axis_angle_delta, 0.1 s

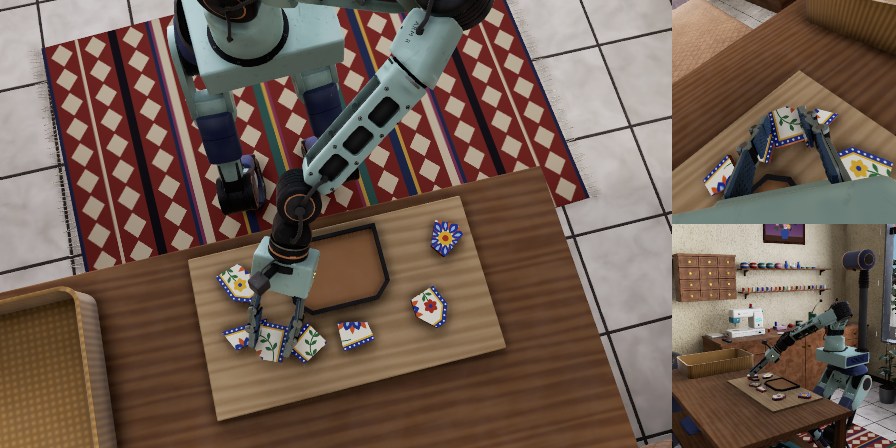R 575 -103 78, 63 -38 -68, -52 -85 0, 48. Camera 638 -12 1062, -23 7 -97, 27 96 1

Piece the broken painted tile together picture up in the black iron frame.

position: -0.8 0.7 0.0; rotation: -0.01 -0.02 1.00 9.5; gripper: 3.5
